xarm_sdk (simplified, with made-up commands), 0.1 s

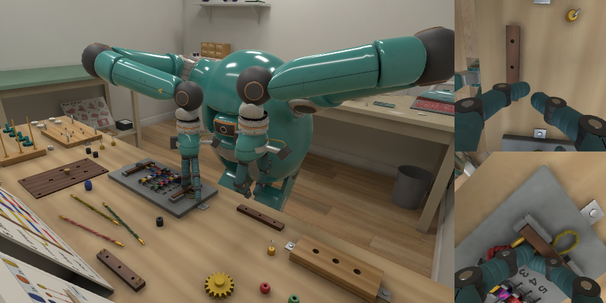R 377 45 31, 7 3 -100, 62 78 7, 41, tips 0 -5 142, 12 102 130, -12 3 144. L 381 242 94, -7 0 -100, 100 0 -7, 48, tips 0 9 145, 12 -9 146, -12 -103 128. Base. Camera 851 517 434, -73 -54 -42, -60 80 4
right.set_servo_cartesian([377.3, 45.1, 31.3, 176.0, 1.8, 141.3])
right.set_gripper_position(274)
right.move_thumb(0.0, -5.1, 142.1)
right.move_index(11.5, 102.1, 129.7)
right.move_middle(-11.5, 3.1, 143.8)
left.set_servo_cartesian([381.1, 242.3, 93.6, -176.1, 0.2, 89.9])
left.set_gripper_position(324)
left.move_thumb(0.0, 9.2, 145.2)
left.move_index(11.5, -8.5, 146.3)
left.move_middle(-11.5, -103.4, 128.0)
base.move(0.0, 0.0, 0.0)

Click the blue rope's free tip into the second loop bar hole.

right.set_servo_cartesian([376.8, 50.2, 31.6, 175.6, 1.4, 141.7])
right.set_gripper_position(174)
right.move_thumb(0.0, 2.9, 139.1)
right.move_index(11.5, 103.8, 127.9)
right.move_middle(-11.5, 1.6, 141.8)
left.set_servo_cartesian([381.4, 242.9, 93.2, -176.1, 0.2, 89.8])
left.set_gripper_position(326)
left.move_thumb(0.0, 9.1, 145.2)
left.move_index(11.5, -8.4, 146.3)
left.move_middle(-11.5, -103.5, 127.9)
base.move(0.0, 0.1, 0.0)
